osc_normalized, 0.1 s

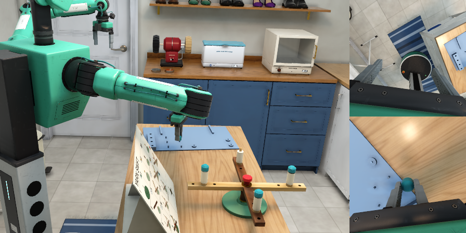R 470 -352 92, 0 0 -100, -95 -30 0, 26. L 568 250 431, 0 0 -100, 0 -100 0, 110. Base. Camera -814 -1265 818, 75 55 -37, 60 -80 4

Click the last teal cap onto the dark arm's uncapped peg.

[-0.016, -0.148, 0.055, 0.000, 0.000, 0.000, 1.00, 0.000, 0.000, 0.000, 0.000, 0.000, 0.000, -1.00, 0.000, 0.000, 0.000]
